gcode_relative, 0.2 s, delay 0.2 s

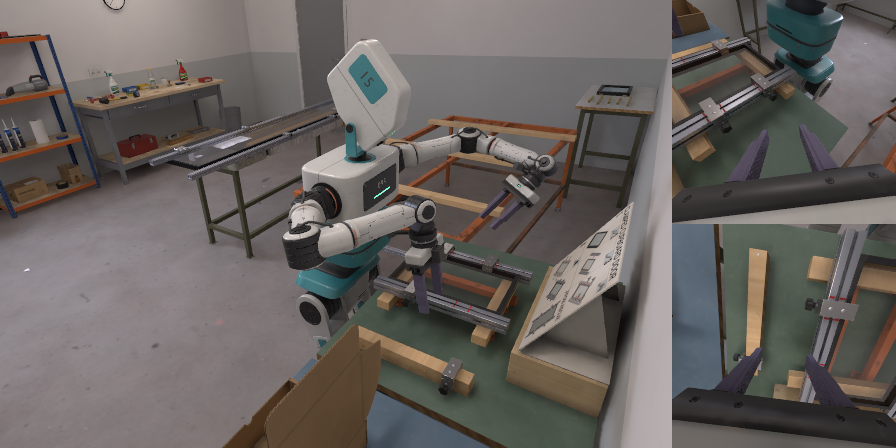R 426 -222 171, 16 1 -99, -1 100 1, 80. L 413 291 170, -51 -46 -73, -78 60 17, 56. Base. Camera 772 -1075 880, -53 71 -47, 81 58 -5

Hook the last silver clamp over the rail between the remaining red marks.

T1 G91 G1 X33.6 Y-31.9 Z-12.8
